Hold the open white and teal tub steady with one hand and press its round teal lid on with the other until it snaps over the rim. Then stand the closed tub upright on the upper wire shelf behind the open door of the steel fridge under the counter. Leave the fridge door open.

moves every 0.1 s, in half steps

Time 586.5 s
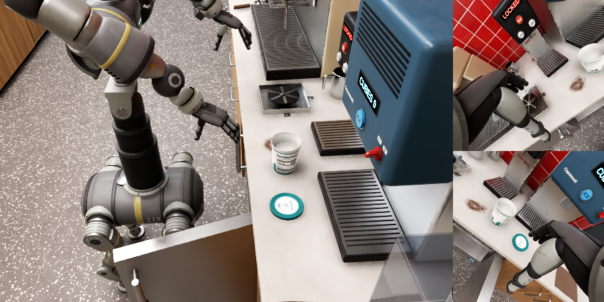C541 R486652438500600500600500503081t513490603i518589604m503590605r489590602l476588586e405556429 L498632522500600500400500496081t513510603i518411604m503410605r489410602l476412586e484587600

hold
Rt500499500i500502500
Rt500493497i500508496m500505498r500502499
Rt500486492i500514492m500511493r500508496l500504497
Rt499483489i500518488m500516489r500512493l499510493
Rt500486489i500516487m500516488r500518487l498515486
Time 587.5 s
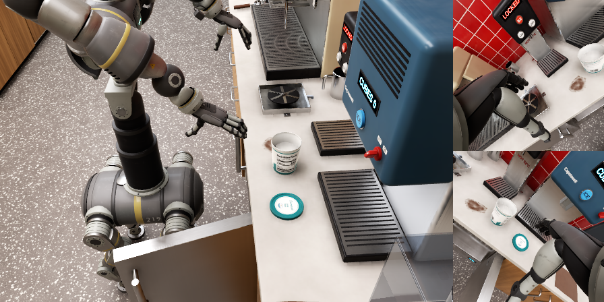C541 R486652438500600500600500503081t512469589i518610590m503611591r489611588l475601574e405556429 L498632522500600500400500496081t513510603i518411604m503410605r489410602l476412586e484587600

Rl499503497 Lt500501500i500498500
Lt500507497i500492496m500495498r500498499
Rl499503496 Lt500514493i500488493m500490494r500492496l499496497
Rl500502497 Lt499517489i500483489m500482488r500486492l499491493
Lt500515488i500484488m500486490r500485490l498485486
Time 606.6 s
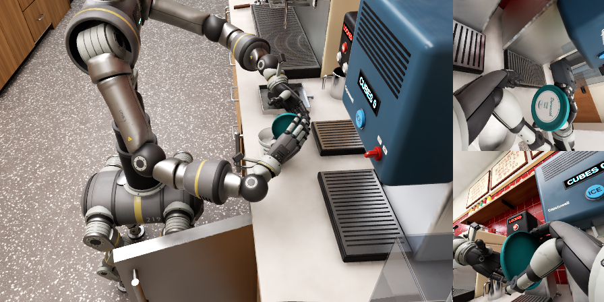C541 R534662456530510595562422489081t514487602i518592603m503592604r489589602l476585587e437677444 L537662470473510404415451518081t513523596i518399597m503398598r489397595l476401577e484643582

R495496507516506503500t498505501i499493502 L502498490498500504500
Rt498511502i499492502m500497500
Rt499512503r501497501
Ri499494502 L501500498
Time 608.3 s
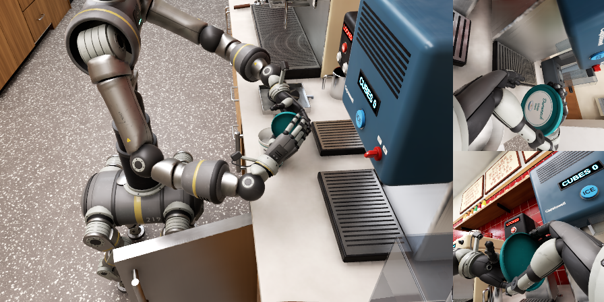C541 R534661456531506595563424484081t513487602i517591604m503591604r489589602l476585587e435679446 L537662463470495405418450528081t513521597i518400597m503399598r490399595l476402578e480649572

L493502475492502503500t500499501i500502502m500503502e489506469
Rt498511503i499494502m501497501r501496501 L494500478t500499501i500502501m500501501e496496479
L495498481498500499500t500497501i500502501m500502500e498492484
L497496488t500501499i500501500m501500500
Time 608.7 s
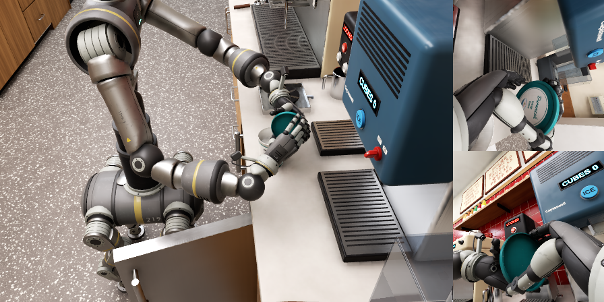C541 R534661456531506595563424484081t512486602i517590604m503591604r489588602l476585587e435679446 L536662458469490405419451531081t513518599i517402599m503401600r490401597l477405581e478649566

L500500496t500502499m500501500
Rt500511503i499496501m500499500r501497501 Li500499500m500500501
Lt500501500r500502501l500507505
Rt501510502 Lt500496503i500503503m500504503r500505503
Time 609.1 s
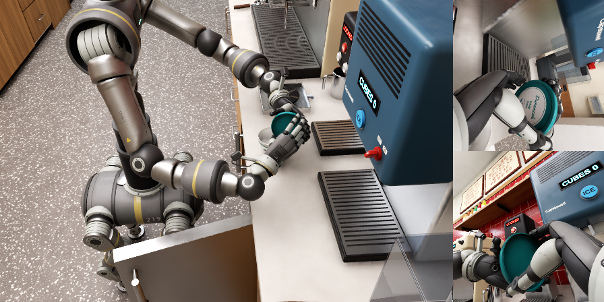C541 R533661456531506595563424484081t512486602i517590604m503591604r489588603l476585587e435679446 L536662458469491405419451531081t513519598i517402599m503401600r490401597l477406581e478649566

Rt501509502i499496501r501498501 Li500505503m500505503
Lt500496502i500506504m500505503r500504503
Rt499509502m500497500 Lt500495502i500507503m500505503r500505503
Rt498510502i499494502r501496501 Li500503502m500500501r500505502
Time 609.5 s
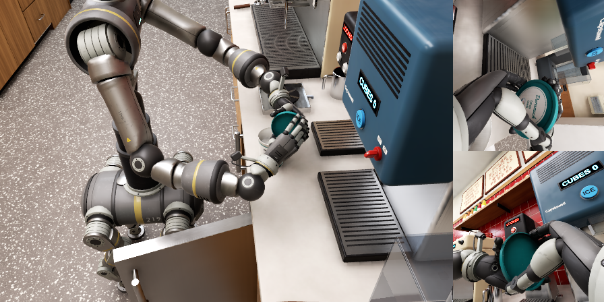C541 R533661456531506595563424484081t514487602i517591603m503592604r489589603l476585587e435679446 L536662458469491405419451531081t513516601i517407602m503407603r490407601l477413586e478649566

Lt500491503i500504501m500500499r500505501l499500500
Lt500487504i500505501m500501499
Lt500485504i500507502m500503500
Lr500503501
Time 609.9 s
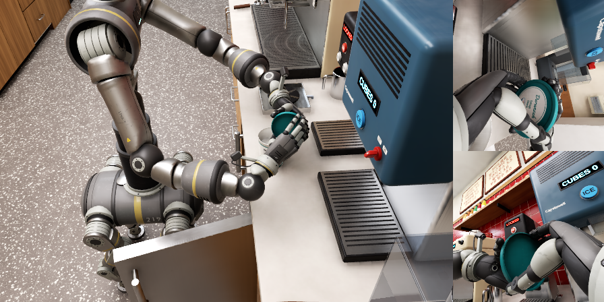C541 R533661456531506595563424484081t512487602i517591603m503592604r489589603l476585587e435679446 L536662458469491405419451531081t513514602i518408602m503407603r490410602l476415587e478649566

Li500507502r500504501
hold
Lt500487503
Li499507502
hold
Lt500494501i500503501m500501500r500502501l500499500
Lt500501500i501500500m500501500r500501500
Lm500499500r500499500
L500500500t500501499i500500499m500499499
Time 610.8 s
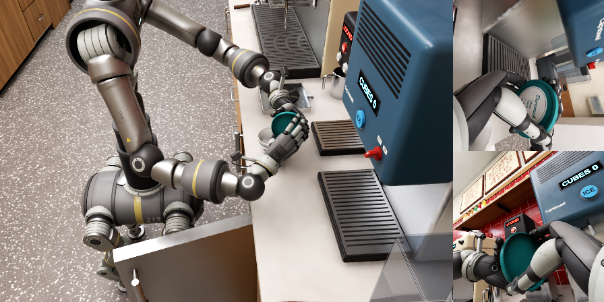C541 R533661456531506595563424484081t512487602i517591603m503592604r489589603l476585587e435679446 L536662458469491405419451531081t513516601i518407602m503407603r490411602l476414587e478649566

Lt500500499i500499499m500498499r500498500l500499500
Lt500501499i499498499r500498500l500499499
Lt499502499i500497499m500498499r500498499l500498499
Lm500499499
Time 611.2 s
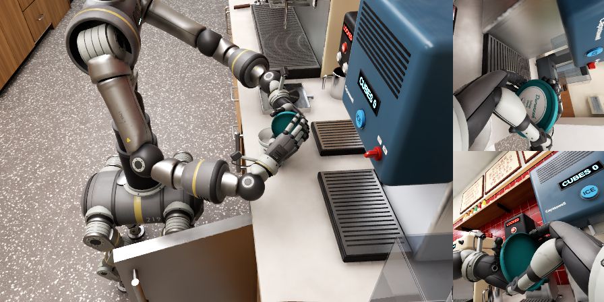C541 R533661456531506595563424484081t512487602i517591603m503592604r489589603l476585587e435679446 L536662458469491405419451531081t513516600i518405601m503405602r489408601l477414587e478649566

L498500499502498501500t500502499i500499500r500497498l500496498
L499500497503494499500t500501499r500495497l500495496
L499498497503494499500t500494503i500503502m500503502r500503502l499500500
Li500506504m500503503l500501501
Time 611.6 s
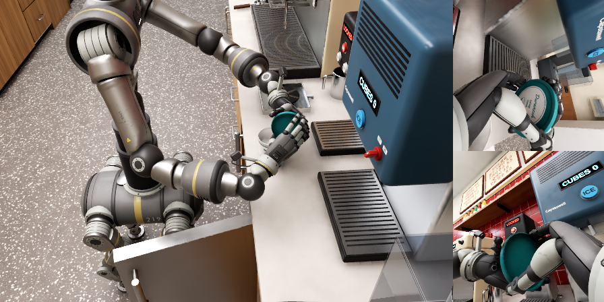C541 R533661456531506595562424484081t512487602i517591603m503592604r489589603l476585587e435679446 L535662457472492404418451528081t513517600i518404601m503404601r489405599l477411585e479648567

Li500506503m500503503r500505503
Lt500499500i500502501m500505503
Lt500492502i499504501m500501499r500503500l500501501
Lt500487504i499506502m500501499
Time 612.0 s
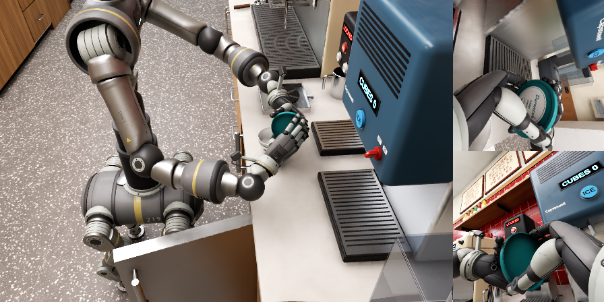C541 R533661456531506595562424484081t513487602i517591603m503592604r489589603l476585587e435679446 L535662457472492404418451528081t513516601i518407602m503407604r489410602l477413586e479647567

Lt500483505i499508503m500501499
Lm500503500
Lr500503501
Lt499486504
Lm501503501
hold
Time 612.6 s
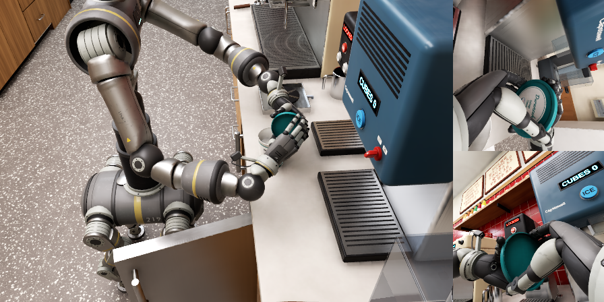C541 R533661456531506595562424484081t512487602i517591603m503592604r489589603l476585587e435679446 L535662458472492404418451528081t513514602i518407602m503407603r489411602l477414587e479647567

Rt500509502i499495502
Rt500505501i500497501m500498500r500498500
Rt499500500i500501500m500499500r500499500
Rt500499500m500501500r500501500l500501500
Rt500499499m500501499r500501500l500501499
Rt500500499i500501499m500502499r500502499l500502499
Rt500500499i500502499l500503498 Lt498486504r501503501
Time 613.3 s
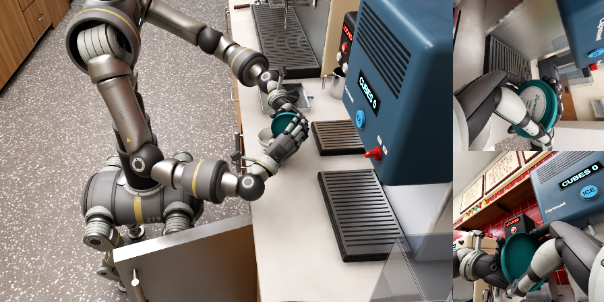C541 R533661456531506595562424484081t512485600i517592603m503593603r489591602l476585587e435679446 L535662457472492404418451528081t513514602i518407602m503407603r489411602l477414587e479648567

Rt500496498i500509495m500505497r500505497l499508495 Li500507503
Rt500493496i500512492m500507496r501508495l500507495
Rt499493497i500512492r501508495l501505496
Rt501497498i500505495m501503498r500506496l500506495 Lt501488503i499508502m500504501r500501500l500501500
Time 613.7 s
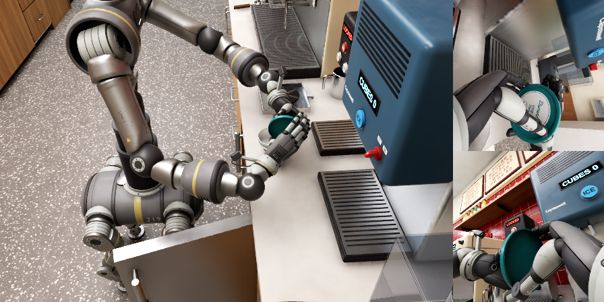C541 R533661456531506595562424484081t512477597i517601599m503600599r490598597l477591584e435679446 L535662457472492404418451528079t511502605i518413605m504409604r490413603l477414587e479647567

Ri500501498r500503498 Lt502499501i500503501m500503502r500498500l500498499
Rt501501500i500498500l499506495 Lt502510497i500497499m500501501r500497499
R498500495 Ll499496498
Lm500499500
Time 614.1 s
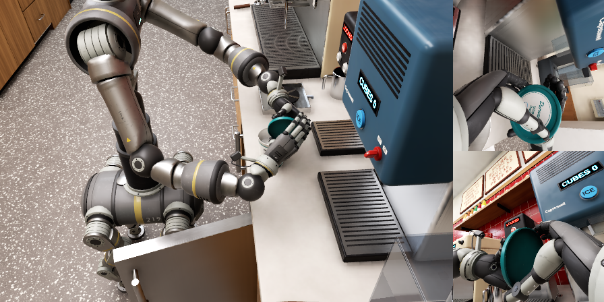C541 R533661456531506595562424484081t513478597i517600598m503600599r490600596l477595581e435679446 L535662457472492404418451528081t513509603i518411604m504411605r490410602l477413586e479647567

Lt500503499
R501500498
hold
hold
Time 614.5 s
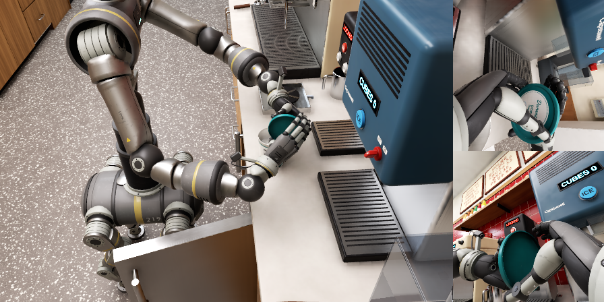C541 R533661455531506595563424484081t513478597i517600598m503600599r490600596l477595580e435679446 L535662457472492404418451528081t513511603i518411604m504410605r490410602l476412586e479647567

R498502499502498501500t500501500i500498501l499501499
R498502499503496499500t500504503i500496503m500497503r500496502l499499501
R498504499503496499500t500504502i500497501m500500501r500496503
R498504499503496499500t500507504i500496502m500498501r500495504l500498501
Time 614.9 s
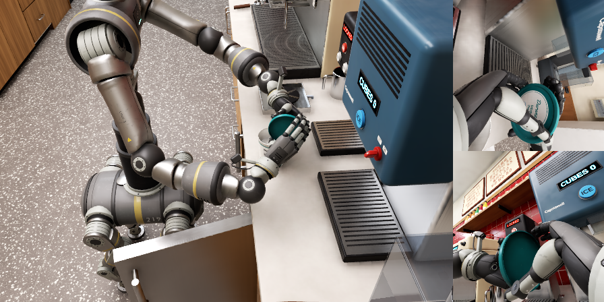C541 R533662455529504596563424484081t513481599i517597600m503599600r490597598l476594582e436679446 L535662457472492404418451528081t513511603i518411604m504410605r490410602l476412586e479647567

R498504499504496500500t500510503i500494502m500497500
R498502499504496500500t500510504i500494503r500496502l500497502
hold
Rt499506502m500498501r500497501l499500500
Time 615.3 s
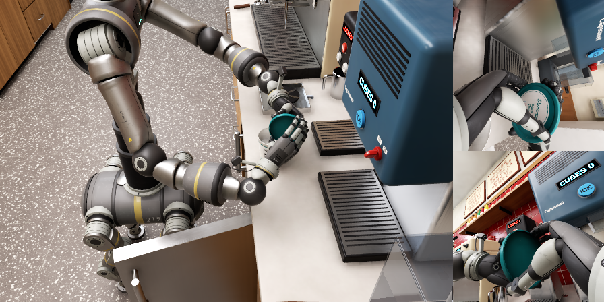C541 R532662455527502596563424484081t513487602i517594601m504596601r490593600l477589585e437679446 L535662457472492404418451528081t513511603i518410604m504410605r490410602l476412586e479647567

Rt500507502i500495502r500497501l499500500
Rt500507502i500493503m500497502r500497502l500499500
R500502500t500507502r500497501
Rt500508502i500492503m500497502
Rt500509503i499491503m500497502r500497500l499501500
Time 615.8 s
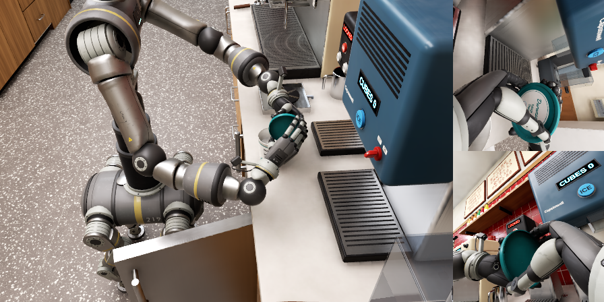C541 R532662455527502596563424484081t513488602i518593602m504594602r490590602l477585587e437679446 L535662457472492404418451528081t513511603i518410604m504410605r490410602l476412586e479647567

Rt500509502m500496501
Rm500497501 Li499501500
Rt500510502r500498501
Lt500502499i500499499m500498499r500498499l500498499
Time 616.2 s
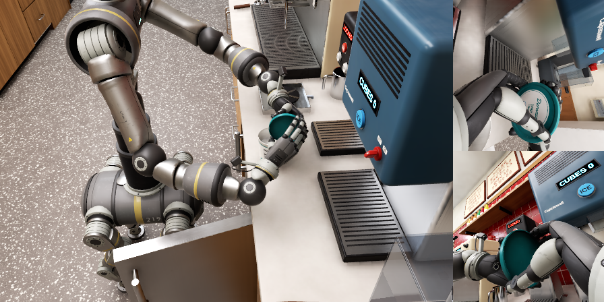C541 R532662455527502596563424484081t514489603i518593602m503593603r489589602l476586587e437679446 L535662457472492404418451528081t513511603i517411604m504410605r490410602l476412586e479647567

L498498499i500498499
L496498500t500502499i500497499m500497499r500497499l500498498
Rt498508501 L497498503t500503498i500496498m500497498r500496498l500497498e507490510
L497498503t500502499i500498499m500499499r500498499l500498498e508488508
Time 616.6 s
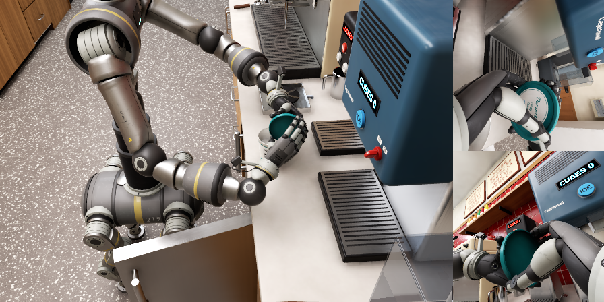C541 R532662455527502596563424484081t514489603i517594602m503594603r489589602l476586587e437679446 L535661457472492404418451528081t513513602i517408603m504407604r490407601l477411585e480647568

L497498501t500505498i500496497m500496498r500496497l500497498
Lt500500501i501500500m499500500r499500500l500499499
Rt497507501i499489503 Lt500503498i500497498m500497498r500497498l500496497
Lt500505496i500495496m500495496r500494497l500494495
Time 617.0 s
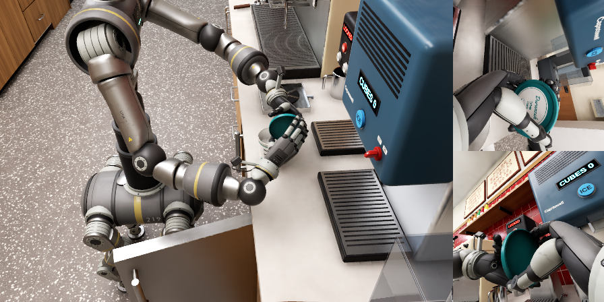C541 R532662455527502596563424484081t514490603i517594602m503594603r489588602l476586587e437678446 L534661458472492404418451528081t513516601i518406601m503405602r489405599l477408583e480646569

Lt502507495i500494496m500494496r500494496
Lt500505496m500495497
hold
L499500497502498501500t499501500
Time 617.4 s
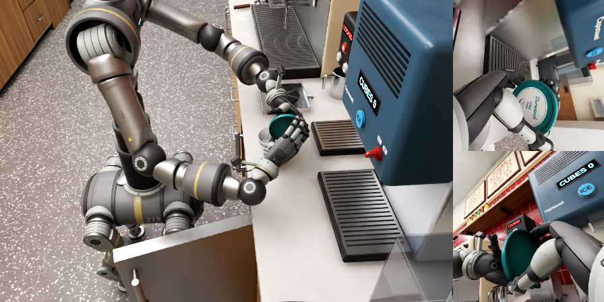C541 R532662455527502596563424484081t512489602i517593602m503594603r489588602l476586587e437678446 L534661458472492404418451528081t513522596i518400597m503399598r489399595l477402578e480646569

Rt500508502r501499500 L495500496504492500500
L492498492507488499500
L492498488510488498500
L494500489510488498500
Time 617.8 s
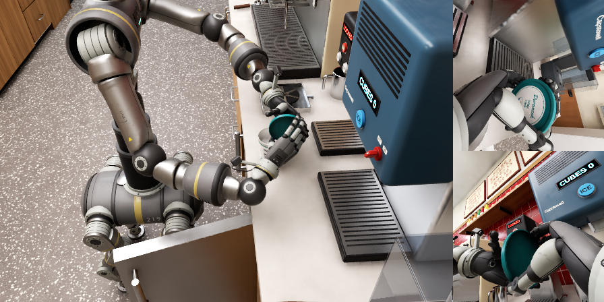C541 R532662455527502596563424484081t512488602i517593602m503593603r490587602l476586587e437678446 L533661456479497402416450520081t513522597i518400597m503399598r489399595l477402578e485634569

Rt501509502i499492503r500499500 L497502492507488499500
L501502498504490500500
L502502501504494500500
hold
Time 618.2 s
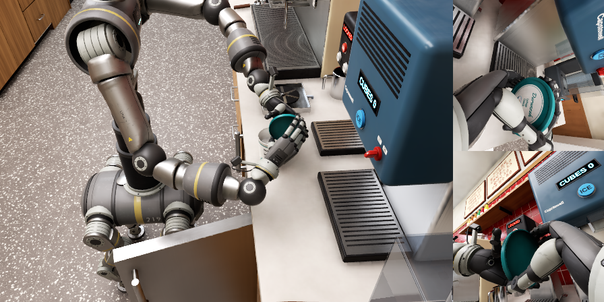C541 R532662455527502596563424484081t513489602i517594602m503593603r490587602l476586587e437678446 L533661455486501401414450512081t513522597i518400597m503399598r489399595l477402578e486619564

hold
Ri499490503r500498501
hold
hold
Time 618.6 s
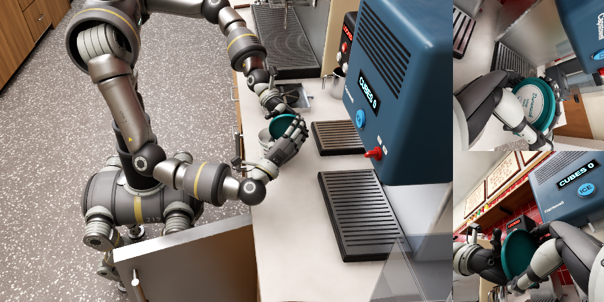C541 R532662455527502596563424484081t513489602i517593602m503593603r490587603l476586587e437678446 L533661455486502401414450511081t513522597i518400597m503399598r489399595l477402578e486618564

Rr499500500
L498500499
hold
hold
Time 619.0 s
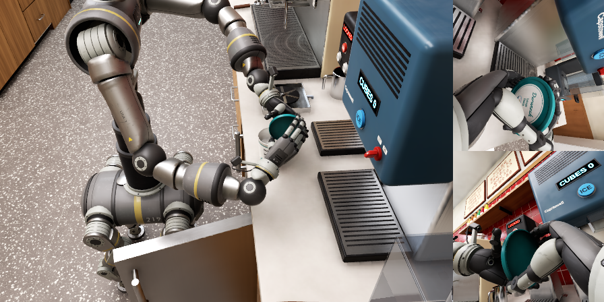C541 R532662455527502596563424484081t513489602i517593602m503593603r489587603l476586587e437678446 L533661455486502401414450511081t513522597i518400597m503399598r489399595l477402578e486618564

L498500499503498499500t500499500l500501501
Rt499505501i500492503m501498500r501500500 L500500500505494498500t500498501r500502501e496468483
Rt499504501i500493503m501499500 L500498500509490500500t500496502i500501501m500501501
Rt499503500 L501500503509488500500t500498501i500500501m500500501
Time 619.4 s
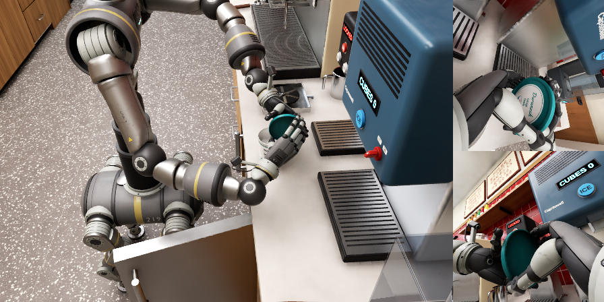C541 R532662455527502596563424484081t513488602i517593602m504593603r490587603l476586587e437679446 L533661455490505401413450506081t513521598i518400597m503399598r489400596l477403579e485612560

Rt500502500i500494502r500501500 L502498501510490498500t500497501i500501500m500501500e489460475
L502500501507494499500t500501500i500502501m500502501r500499500
Rt500501501m499500500 L502500501504496500500r500500501
Ri499495502 Lm500501501
